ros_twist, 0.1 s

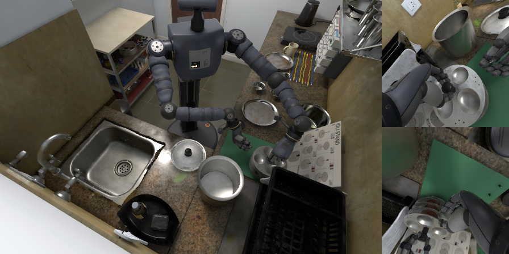R 595 149 116, 80 56 -20, -17 -11 -98, 18, tips 15 30 124, 21 64 126, 4 63 125, -13 64 122, -28 66 109. L 694 227 152, 0 0 -100, -53 85 0, 24, tips 16 -28 124, 25 -67 125, 6 -66 125, -10 -40 57, -22 -41 52. Base. Camera 1012 -303 1028, -56 16 -81, 26 96 1

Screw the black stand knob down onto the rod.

right_twist: {linear: {x: 0.000, y: 0.000, z: 0.000}, angular: {x: 0.00, y: 0.00, z: 0.00}}
right_gripper: {position: 0.018}
right_thumb: {thumb_x: 0.000, thumb_y: 0.000, thumb_z: 0.000}
right_index: {index_x: 0.000, index_y: 0.000, index_z: 0.000}
right_middle: {middle_x: 0.000, middle_y: 0.000, middle_z: 0.000}
right_ring: {ring_x: 0.000, ring_y: 0.000, ring_z: 0.000}
right_little: {little_x: 0.000, little_y: 0.000, little_z: 0.000}
left_twist: {linear: {x: 0.013, y: 0.005, z: 0.000}, angular: {x: -0.02, y: 0.00, z: -1.00}}
left_gripper: {position: 0.009}
left_thumb: {thumb_x: 0.000, thumb_y: 0.000, thumb_z: 0.000}
left_index: {index_x: 0.000, index_y: 0.000, index_z: 0.000}
left_middle: {middle_x: 0.000, middle_y: 0.000, middle_z: 0.000}
left_ring: {ring_x: 0.000, ring_y: 0.000, ring_z: 0.000}
left_little: {little_x: 0.000, little_y: 0.000, little_z: 0.000}
cmd_vel: {linear: {x: 0.000, y: 0.000}, angular: {z: 0.00}}
